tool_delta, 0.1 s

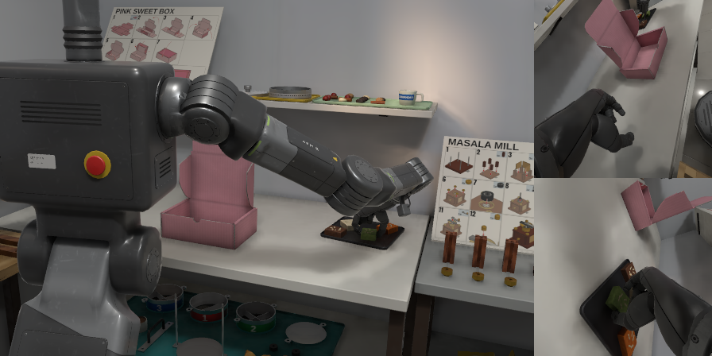R 285 512 1356, 11 91 40, -96 0 26, 22, tips 15 21 124, 15 71 126, 7 44 67, -10 41 60, -21 40 54. L -469 391 1384, 0 100 0, -89 0 -46, 22, tips 15 -21 124, 15 -73 125, 6 -43 74, -10 -40 66, -21 -39 60. Base. Camera 536, 0 26 97, 100 -2 0

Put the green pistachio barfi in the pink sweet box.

R490505475500500500485t500506499i501494499m500500500r499501499l500500500 L500500500500500500499t500500500i500501500m500500500r500500499l500501500 B500500500
